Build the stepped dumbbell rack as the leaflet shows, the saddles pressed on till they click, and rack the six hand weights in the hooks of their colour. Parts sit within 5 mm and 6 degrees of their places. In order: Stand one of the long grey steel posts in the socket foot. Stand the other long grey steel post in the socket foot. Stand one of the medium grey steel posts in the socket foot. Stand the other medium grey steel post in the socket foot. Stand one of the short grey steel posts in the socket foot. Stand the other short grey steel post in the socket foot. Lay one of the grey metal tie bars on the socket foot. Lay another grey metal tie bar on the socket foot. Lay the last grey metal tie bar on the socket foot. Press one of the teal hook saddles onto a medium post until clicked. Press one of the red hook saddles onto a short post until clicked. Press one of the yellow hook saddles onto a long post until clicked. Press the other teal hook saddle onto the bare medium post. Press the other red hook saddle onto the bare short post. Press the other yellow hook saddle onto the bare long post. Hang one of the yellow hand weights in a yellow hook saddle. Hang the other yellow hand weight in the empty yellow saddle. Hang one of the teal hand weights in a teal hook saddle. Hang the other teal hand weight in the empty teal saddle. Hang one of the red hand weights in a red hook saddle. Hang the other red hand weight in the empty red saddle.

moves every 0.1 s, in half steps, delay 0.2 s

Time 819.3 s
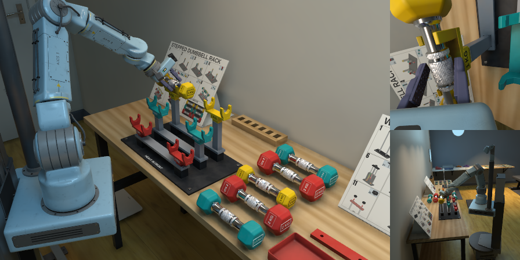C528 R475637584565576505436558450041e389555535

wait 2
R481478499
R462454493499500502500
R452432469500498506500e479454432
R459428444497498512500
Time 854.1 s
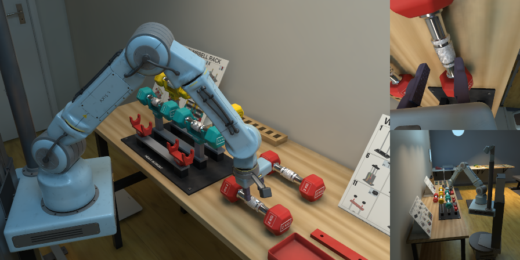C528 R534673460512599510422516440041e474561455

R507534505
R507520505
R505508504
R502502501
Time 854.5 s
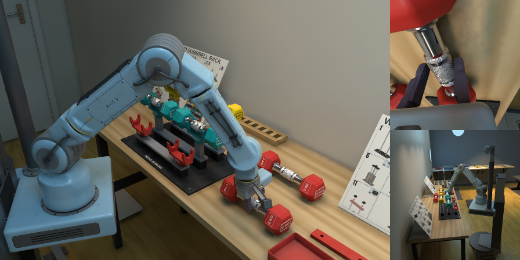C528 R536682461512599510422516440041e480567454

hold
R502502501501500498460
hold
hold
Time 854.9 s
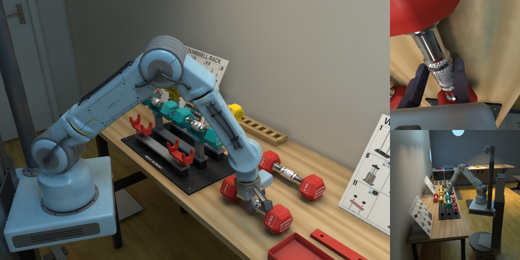C528 R536683462513599510422516440041e480567454

hold
hold
hold
hold
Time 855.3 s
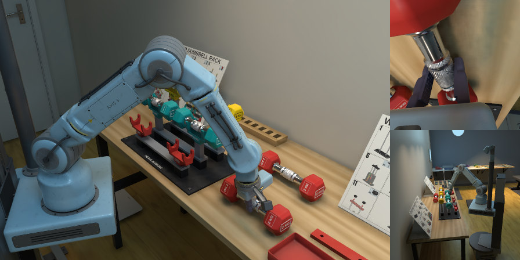C528 R536684462513599510422517440031e480567454

hold
R494474498
R486444492
R474410478501500498500
R462382467
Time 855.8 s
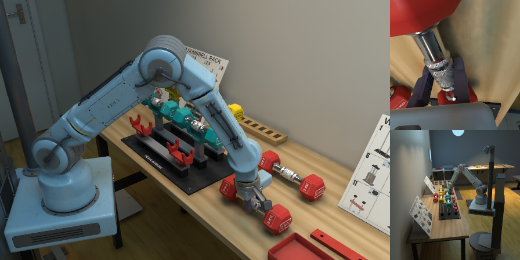C528 R535682461512599510422515440031e480567454

R455380462e417426491
R453388463
R454398465
R449398472
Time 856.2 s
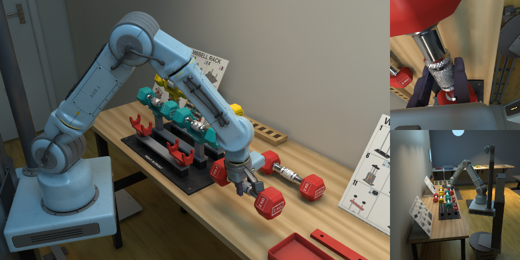C528 R527661455512599511422516439031e466553452

R438412502
R431432536
R430460564
R430478579
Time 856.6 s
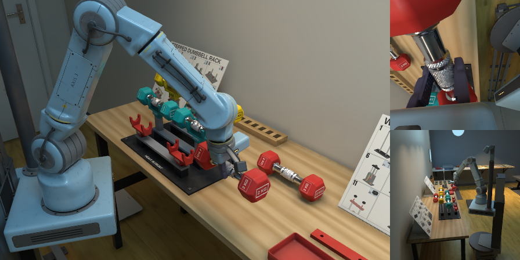C528 R515645452512599510422516440031e448542453

R430488588
R433490587
R435490583
R431490586
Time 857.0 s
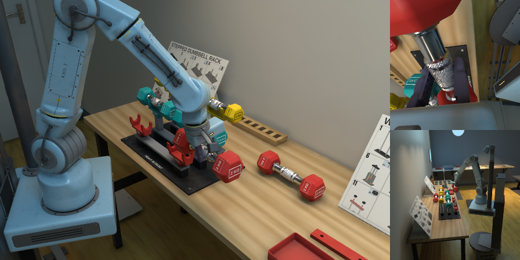C528 R500643470512599510422516440031e436535462

R431490586
R431490586
R432490584
R432490584
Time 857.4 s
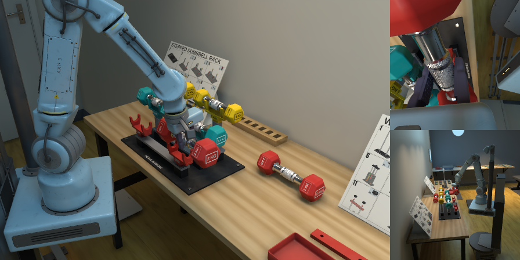C528 R486643488512599510421516440031e426532469

R433490582
R431490586
R434492585
R433492587
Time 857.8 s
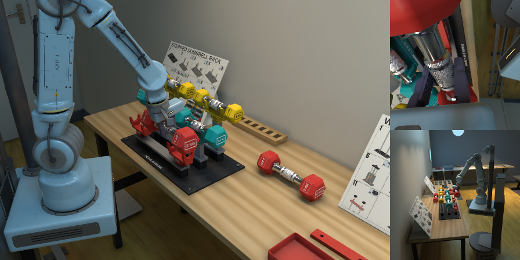C528 R471643506513599509421516440031e419531474

R434492585
R433490587
R431492586
R434492585
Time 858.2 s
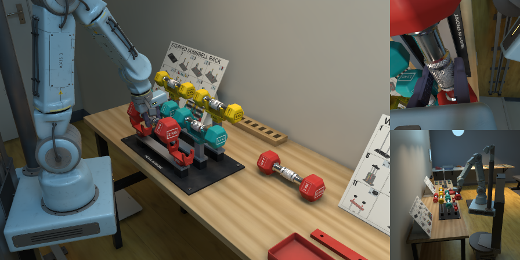C528 R457644525513599509421516440031e416531478

R434492585504498500500e508512542
R438496587e511514550
R457512586e526524567
R481530581e536534580
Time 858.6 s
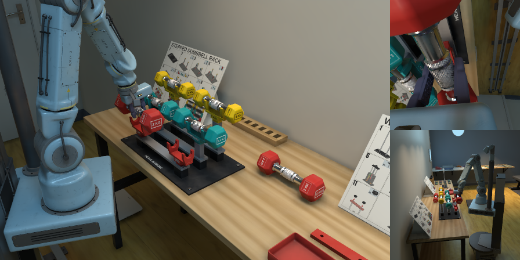C528 R442645543513599509421516440031e419532486

R507540561502500501500e536536574
R519534536e527532555
R518516514e513518527
R508496501e500506504
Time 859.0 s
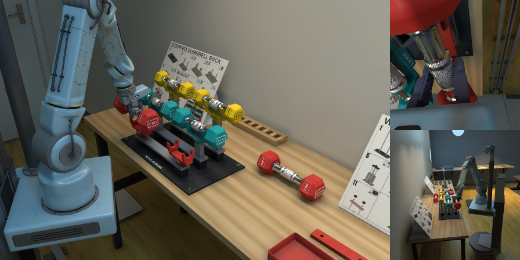C528 R440654559512599509422515440031e427538502

Re496500494
hold
hold
R501488498503500497500
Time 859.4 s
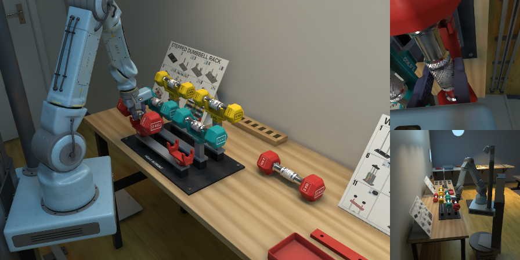C528 R441656560512599509422515440031e429540506

hold
R501494498500500496500
R503504499499500493500
R503514499
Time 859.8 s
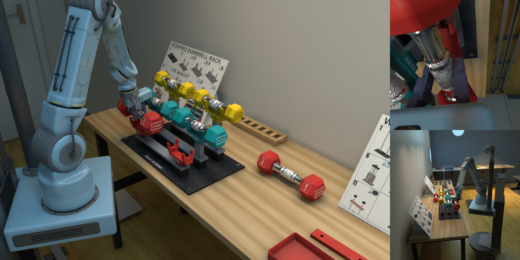C528 R442656560513599510422516440031e429540506

R501520498499502497500
R499518497
R498512499
R499506497
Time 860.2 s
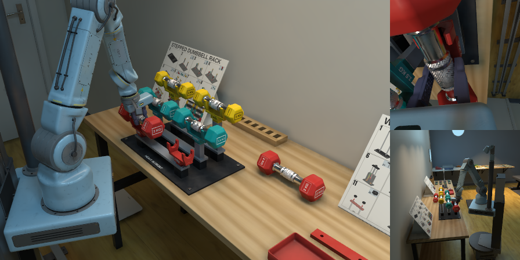C528 R442662560515599508421516440031e429542511

R499502497
R498502499
R500502500501500498500
hold
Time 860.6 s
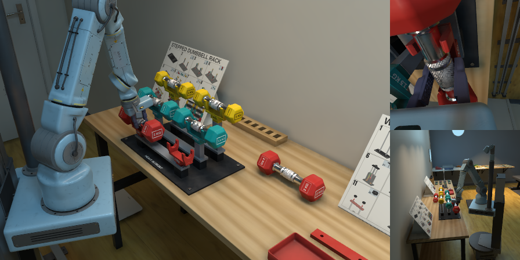C528 R442665560515598509422517440031e429544514

hold
R498508499500500500510
R498504499
hold
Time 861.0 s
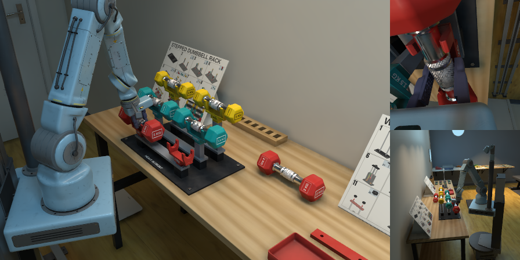C528 R442665560516598509422518440031e429543514

hold
hold
hold
hold
hold
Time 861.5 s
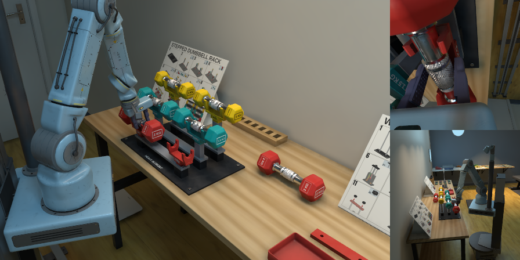C528 R442665560516598509422518440041e429544514

R495470496
R492438492500504500500
R499408491504522502500
R515394491507542505500
R536398482508554506500
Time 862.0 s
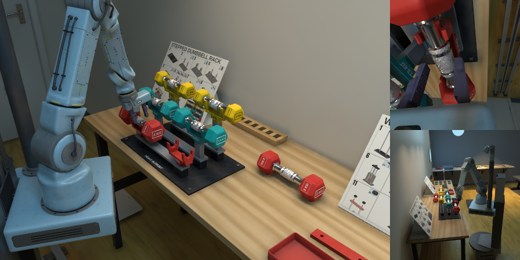C528 R441656558516598509420518443041e427540508

R558414475510560506500
R580432469510564508500
R592446461510564508500
R603462456508562506500
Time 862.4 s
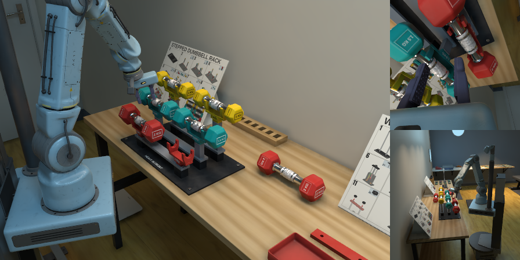C528 R450635554516598510403517482041e420533491

R613472452508562506500
R619480450510560506500
R622482447510560506500
R620484446508560506500
